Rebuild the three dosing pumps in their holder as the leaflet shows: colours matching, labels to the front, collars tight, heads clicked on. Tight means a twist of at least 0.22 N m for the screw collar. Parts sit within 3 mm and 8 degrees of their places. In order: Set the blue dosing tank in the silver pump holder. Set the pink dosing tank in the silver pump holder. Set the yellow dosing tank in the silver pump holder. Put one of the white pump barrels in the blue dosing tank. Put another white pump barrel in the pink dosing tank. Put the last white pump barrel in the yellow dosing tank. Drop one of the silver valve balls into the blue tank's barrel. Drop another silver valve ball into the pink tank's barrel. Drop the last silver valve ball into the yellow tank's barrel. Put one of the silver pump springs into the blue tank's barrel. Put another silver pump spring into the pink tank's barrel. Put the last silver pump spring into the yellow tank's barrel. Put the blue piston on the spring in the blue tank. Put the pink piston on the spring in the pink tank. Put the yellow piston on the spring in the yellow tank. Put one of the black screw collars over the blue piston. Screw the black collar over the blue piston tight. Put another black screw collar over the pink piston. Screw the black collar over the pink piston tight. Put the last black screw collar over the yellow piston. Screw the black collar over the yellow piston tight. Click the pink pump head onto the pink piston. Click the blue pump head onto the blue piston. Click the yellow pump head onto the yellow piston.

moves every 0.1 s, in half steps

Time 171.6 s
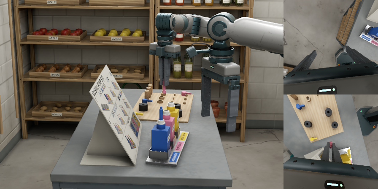C515 R527624739500600500581500441010e562569815 L558606566500600500463500593128e640552547

R500470359
R502472361
R502470361e441474378
R502472361
R502470361
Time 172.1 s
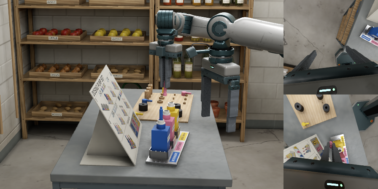C515 R527618709501600501581500441010e549565790 L558606566500600500463500593128e641552547

R502472361
R502474361
R502478364
R501490371
R501506386
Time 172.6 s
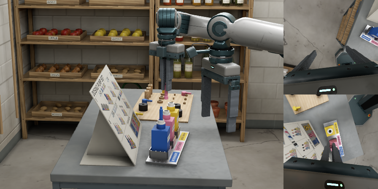C515 R527613683501600501581500441010e542561762 L558606566500600500463500593128e641552547

R501520420
R502528454
R501520483
R501512496
R502502501
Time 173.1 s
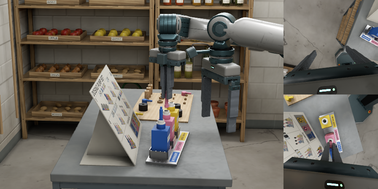C515 R527618669500600500581500441010e541562752 L558606566500600500463500593128e641552547

hold
hold
hold
hold
R502498504
R501498506
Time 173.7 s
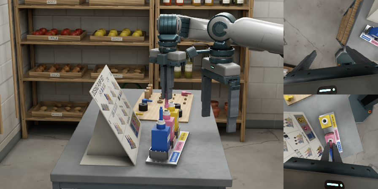C515 R527618669500600500581500441010e541563752 L558606566500600500463500593128e641552547

hold
hold
hold
R502504504
R502508504
R502514504
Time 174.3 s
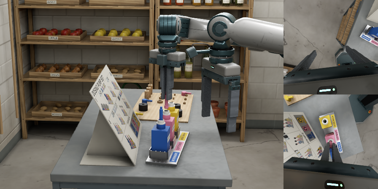C515 R527618669500600500581500441010e541563753 L558606566500600500463500593128e641552547

R503516503
R503516503
R502514501
R502510501
hold
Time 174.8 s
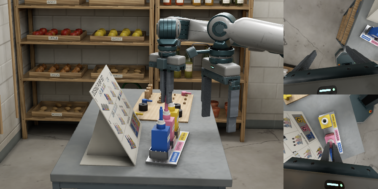C515 R527622669500600500581500441010e541565753 L558606566500600500463500593128e641552547

hold
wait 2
R503504503
R503508503
R503512503
R500512503
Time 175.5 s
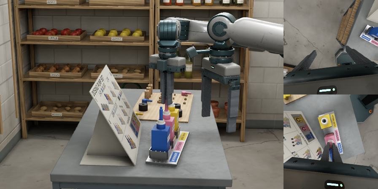C515 R527623669500600500581500441010e541566753 L558606566500600500463500593128e641552547

hold
R500502503500500500515
hold
hold
hold
R502494501
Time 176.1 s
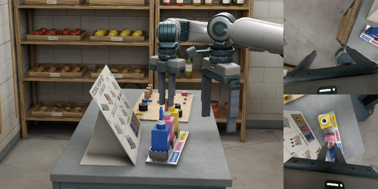C515 R527625669500600500581500441025e541566753 L558606566500600500463500593128e641552547

R502478501
R503458505
R504438529
R505430559
R504450595
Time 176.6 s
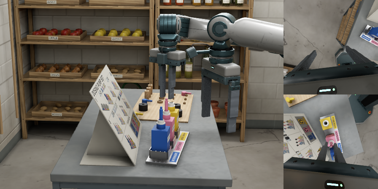C515 R527616673500600500581500441025e541562756 L558606566500600500463500593128e641552547

R504480623e516494612
R504510639
R505522644
R506526643
R507526641
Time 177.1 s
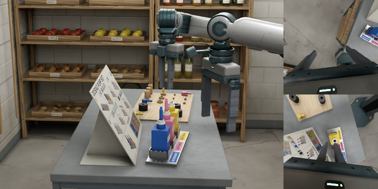C515 R527616700500600500581500441025e546563782 L558606566500600500463500593128e641552547

R507526641
R506526643
R506526643
R506528643e567520610
R507528641e574518608
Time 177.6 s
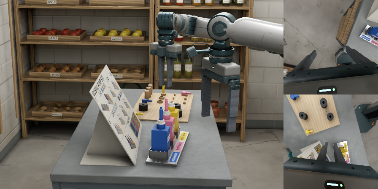C515 R528622730500600500581500441025e558569809 L558606566500600500463500593128e641552547

R507528641e577514601
R507526641
R507526641
R507526641
R507526641
